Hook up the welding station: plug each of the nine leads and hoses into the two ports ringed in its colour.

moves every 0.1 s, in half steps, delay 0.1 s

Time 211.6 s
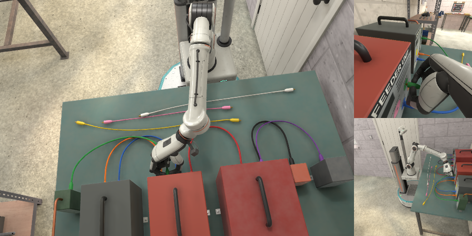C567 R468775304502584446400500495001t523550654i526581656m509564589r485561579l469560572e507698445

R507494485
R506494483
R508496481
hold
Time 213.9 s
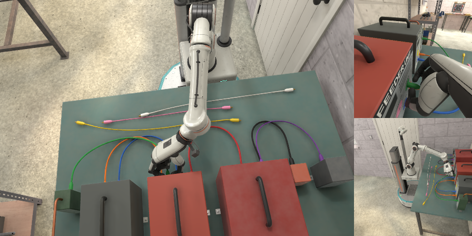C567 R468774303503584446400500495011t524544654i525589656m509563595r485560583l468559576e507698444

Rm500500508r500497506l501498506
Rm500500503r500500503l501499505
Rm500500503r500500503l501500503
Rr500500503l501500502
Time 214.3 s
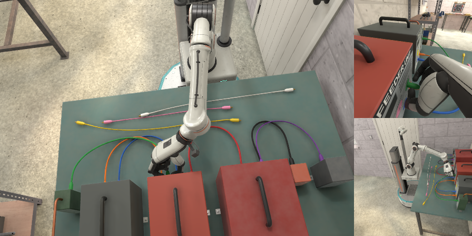C567 R468774303503584446400500495012t524543654i525591657m509561604r486557591l470555584e507698444

R499488510500502500500r500500503
R498470520500504500500r500500503
R492464541500512500500
R486476564502524500500r500500501
R482492578504532500500t500496500i500504500
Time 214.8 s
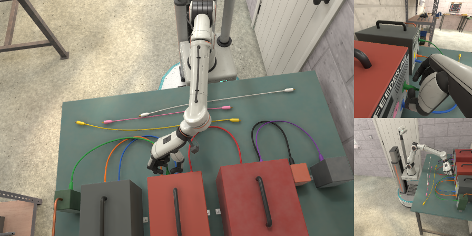C567 R467770308500584446400500499012t524543654i525591657m509561605r486557594l470556585e508697448

R480504582504536500500
R478512581504536500500
R480516578506538499500
R479516576506538499500t500499500
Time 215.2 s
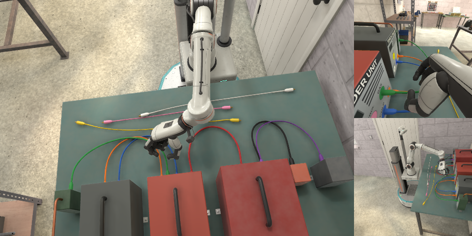C567 R462770325488585449403500524017t524539654i525595657m509561605r486557594l470556585e509694454

R479516574506538499500
R479514574506538497500
R479514574506538497500
R479514574504540498500
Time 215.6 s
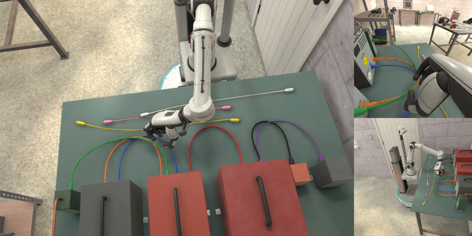C567 R457773342475586456414501550019t524538654i525595657m509561605r486557594l470556585e509694457

R479514574504540498500
R479516572506538497500
R479516572506538497500
R479516574504538498500
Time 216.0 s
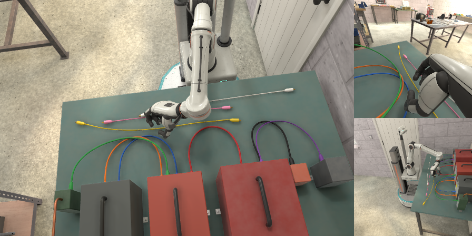C567 R452777360465588468434501575019t524538654i525595657m509561605r486557594l470556585e508693458

R479514576504540498500
R478514579504540498500
R478516579504538496500
R479520572504534496500
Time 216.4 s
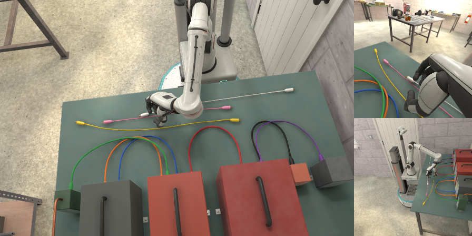C567 R447780377460589479457502590019t524538654i525595657m509561605r486557594l470556585e506693459

R482528560504528498500
R488534541502522500500
R494534521502514500500
R499524506
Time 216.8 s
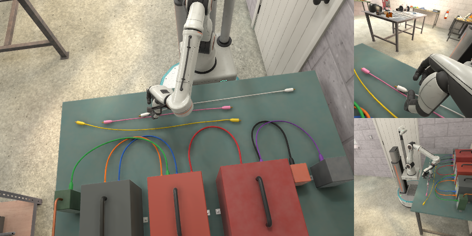C567 R444786388458590487474502596019t524538654i525595657m509561605r486557594l470556585e505693459

R500512502
hold
R500498502
hold
R490506499
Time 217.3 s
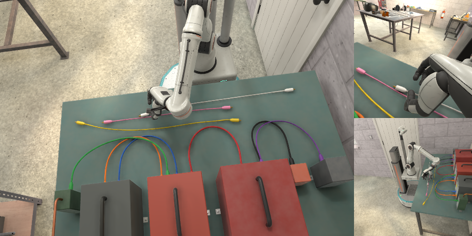C567 R444789389458590489476501597019t524538654i525595657m509561605r486557594l470556585e505694457

R473518495500498498500
R459534490500496498500t500506500i500494500
R455548488500496500500t500511500i501489500
R465550491500496500500t500503500i500497499m500500499r500500499l500500499
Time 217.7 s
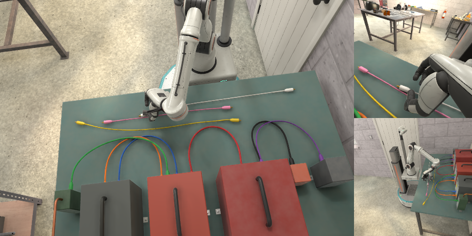C567 R438793388459591488475501597016t524540654i525593657m509561605r486557594l470556585e503695454

R481542496t500497500i500499500m500501500r499500500l500499500
R496526500t500499500i500497500r499500500l500500501
R500510502t500502500m500500501r500500501l500500501
Rt500505500
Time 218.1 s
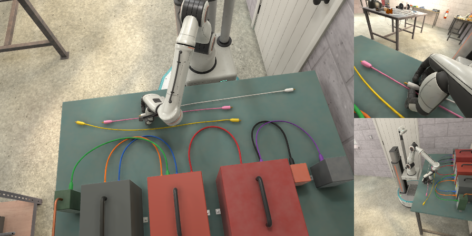C567 R433803386459591488473501596011t524543655i525588657m509562605r485557594l470555585e500697449

R500500502t500501500
Rt501505498i501495497m500500498r500500497l501500498
Rt501508497i502492496m500499495r500500496l501501496
Rt501506498i501494498r500500496l502501496
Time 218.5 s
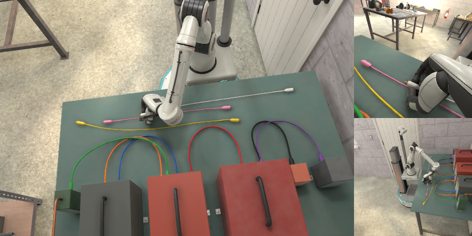C567 R433803386459591488473501596003t525548654i526583655m509561604r486557593l470555584e500697449

Rt501506498i501495499m500500495r500500496l501501496
Ri501494499m500500495r500500496l501501496
Rt501507497i501494498m500500496r500501496
Ri501493498m500500496r500501496l500501497
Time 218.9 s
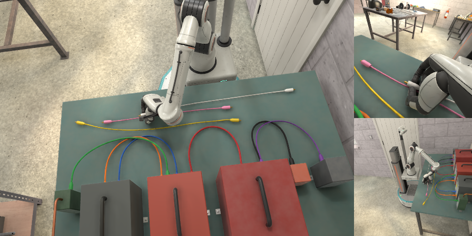C567 R433803386459591488473501596002t525548654i527581656m509561597r486557587l470557578e500697449

R500488500t501508497m500500496r500501496l500500497
R500466498m500500496r500501496l500501497
R494446482500496502500t501509497i501493497m500501496r499501496l500501497
R488438457500490502500r499501497
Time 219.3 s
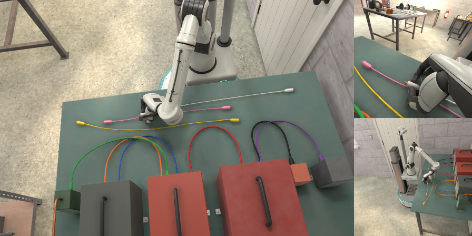C567 R433800386459591488473501596002t524548655i527581656m509561593r486558583l470558575e501696450

R483444433500484502500t501511496i501491496m500502498r499502498l500501498
R478458416498476502500t501512495i501490496
R477474412498468504500t502513494i502489495r500502499
R484488421498464504500
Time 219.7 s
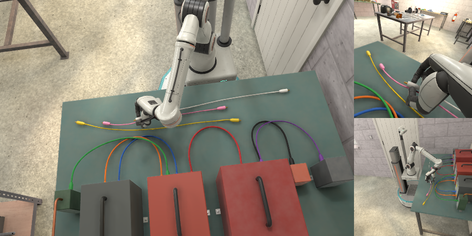C567 R430788372460590483462500592002t524549655i526580656m509563589r486560580l469559572e500697447

R487496433496462504500t502514494i502488494
R490500439494462505500
R492502444494462503500
R493504446496462502500
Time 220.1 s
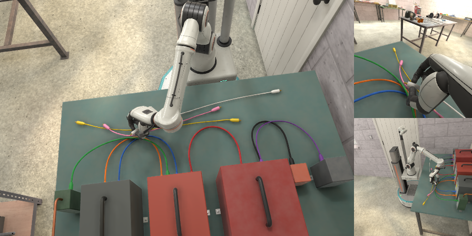C567 R427787354465589471436500577001t523549655i526580656m509563589r486561579l469559572e500698445

R491504447496462502500
R493504448494462503500
R495504448494462503500
R495502448494462503500
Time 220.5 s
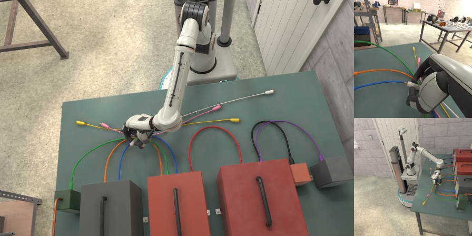C567 R425788342473588460417499556001t523549655i526580656m509563589r486561579l469559572e500698445

R495502448494462501500
R495502448494462501500
R497500448494462501500
R497498448494462501500
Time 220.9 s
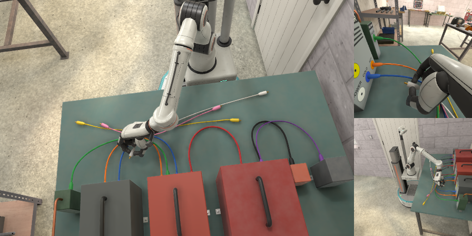C567 R425789329484586452405499530001t523549655i526580656m509563589r486561579l469559572e498699445

R497498450496462500500
R501502448496464500500
R501508450494468501500
R502514456494472501500
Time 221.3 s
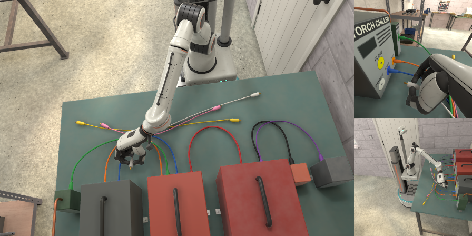C567 R425789319496586449400499506001t523549655i526580656m509563589r486561579l469559572e496700444

R501518466496478500500
R500522476496486500500
R501518488496492498500
R502508496
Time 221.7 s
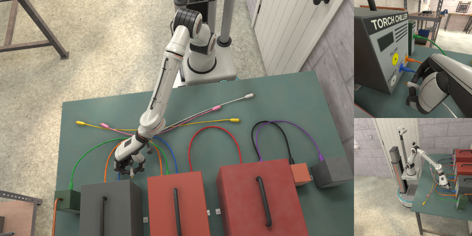C567 R425793310504585447401499490001t523549655i526580656m509563589r486561579l469559572e493702440

hold
hold
hold
R503498486500506502500
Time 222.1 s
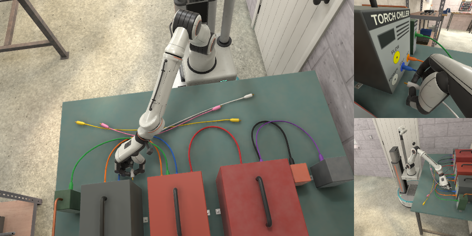C567 R426794309506584446401499488001t523549655i526580656m509563589r486561579l469559572e492703439

R505498469500510502500
R507500465500508500500
R503498474500506500500
R502498484
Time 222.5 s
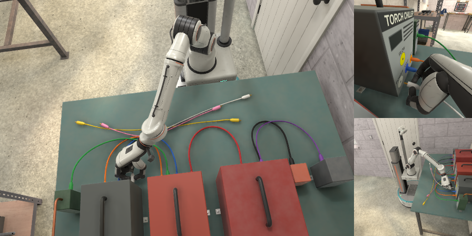C567 R426794303502585447400499494001t523549655i526580656m509563589r486561579l469559572e492706433

R503496492498500500500
R502498496
R502498496
R502498496
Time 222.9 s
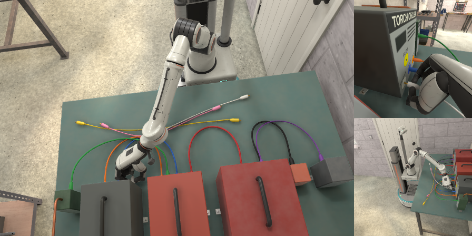C567 R426794301502584446400499494001t523549655i526580656m509563589r486561579l469559572e492706432

R502496498
R502494498
R502492496
R502490496
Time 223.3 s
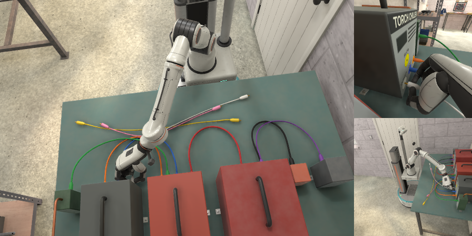C567 R426794300502584446400499494001t523549655i526580656m509563589r486561579l469559572e492707432

R504488496
hold
hold
hold
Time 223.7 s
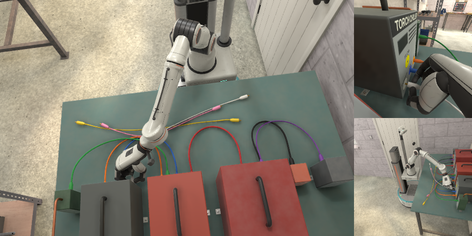C567 R427793300502584446400499495001t522549655i526580656m509563589r486561579l469559572e492707432

R503492492t505517492i503485492m500501500
R505492487t505518491i503484491
R507494485
R507494485
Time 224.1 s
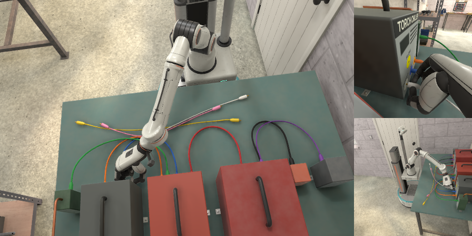C567 R427793299502584446400499495001t522550654i526580656m509564589r486561579l469559572e492707431

R508494481
R508494479
hold
hold
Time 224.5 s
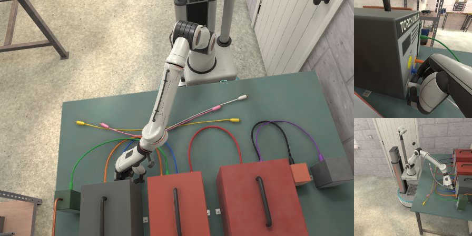C567 R427793298502584446400499495001t521550654i526581656m509564589r486561579l469559572e492708430

hold
R505496493
R506496497
R504496502
R502496504
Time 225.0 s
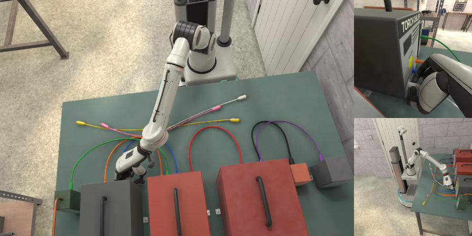C567 R427793298502584446400499495001t522550654i526581656m509564589r486561579l469559572e492708431

hold
hold
R502494502t502509496i502491496
R502492502t499500500i500499500
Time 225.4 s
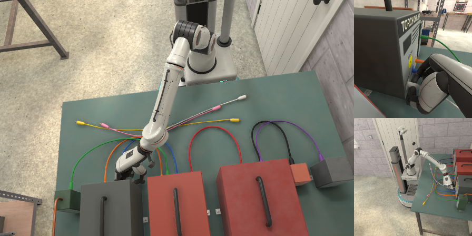C567 R427793298502584446400499494001t523550654i526581656m509564589r486561579l469559572e492708431

Rt500499500i500501500
R502494502500500500500t500499499
Rt501498499i500501499
Rt501498499i500502499
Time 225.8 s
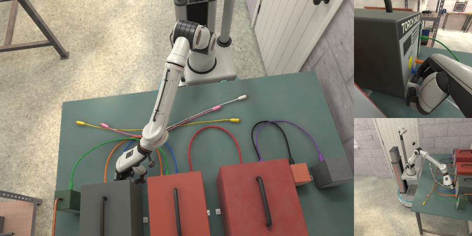C567 R427792298502584446400499494005t523548654i526583657m509564589r486561579l469559572e492707431

R500498502t501494500i499508499m500498506r500500504l501498504
Rt501496501m500499508r500498505l500498504
Ri499504501m500500508r500497510l501497508
Rm500500508l500499505
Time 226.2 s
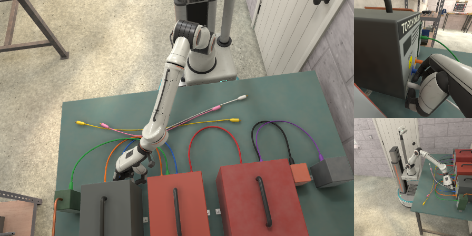C567 R427792298502584446400499494012t524543654i525590656m509563596r486559584l469557576e492708431

R499484510500498500500t500496500i499505500m500499507r500500505l500500504
R498466518500496500500r500500503l501500502
R496450524500488500500m499500503r500500503l501500502
R497446526502476500500l501500502
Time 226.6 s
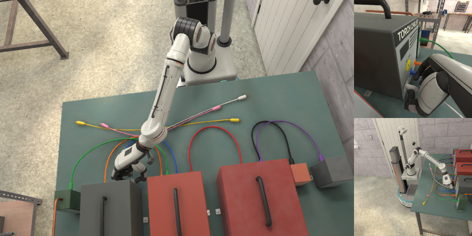C567 R427787301503584446400499492018t524539655i524595656m509562604r486558592l469556582e492706433

R496450524502470500500m500500501l500500502
R496456522502468500500i500499500r500499501
R498464518502470500500l500499501
R497472514500476500500
